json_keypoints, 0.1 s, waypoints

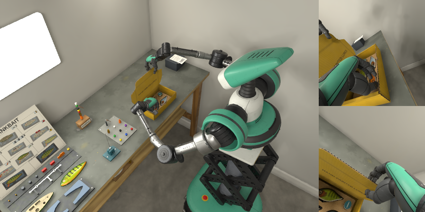R 668 -51 223, 1 0 -100, 100 1 1, 24, tips 15 28 124, 23 66 125, 6 67 125, -10 40 66, -22 39 60. L 546 82 51, -1 -28 -96, -18 94 -28, 12, tips 15 -33 125, 23 -60 125, 6 -60 125, -10 -40 66, -21 -39 60. Base. Camera -160 891 1230, 44 -53 -73, -79 -61 -4
{"right": {"points": [666.9, -50.7, 343.2, 646.0, -51.4, 223.0, 689.7, -51.2, 223.3], "thumb": [15.1, 27.7, 124.4], "index": [23.5, 66.2, 125.1], "middle": [6.5, 66.8, 125.2], "ring": [-9.9, 40.1, 65.8], "little": [-21.7, 39.1, 59.7]}, "left": {"points": [546.6, 115.9, 166.3, 542.9, 97.2, 46.7, 548.8, 66.7, 55.6], "thumb": [15.3, -33.1, 124.7], "index": [23.4, -60.4, 125.5], "middle": [6.1, -60.3, 125.4], "ring": [-9.8, -40.3, 66.1], "little": [-21.1, -39.3, 59.8]}, "base": [0.0, 0.0, 0.000]}

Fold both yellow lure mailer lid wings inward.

{"right": {"points": [668.6, -51.2, 333.1, 646.4, -51.6, 213.2, 690.0, -51.3, 213.0], "thumb": [15.0, 27.6, 123.5], "index": [23.7, 65.8, 125.6], "middle": [6.5, 66.1, 124.4], "ring": [-10.2, 40.5, 65.9], "little": [-20.7, 39.3, 59.8]}, "left": {"points": [545.6, 114.4, 160.5, 541.9, 95.7, 40.9, 547.8, 65.4, 49.8], "thumb": [15.5, -33.1, 124.7], "index": [23.4, -60.7, 125.9], "middle": [6.1, -60.2, 125.7], "ring": [-9.8, -39.8, 66.7], "little": [-20.6, -39.2, 59.3]}, "base": [-0.5, 0.1, 0.000]}
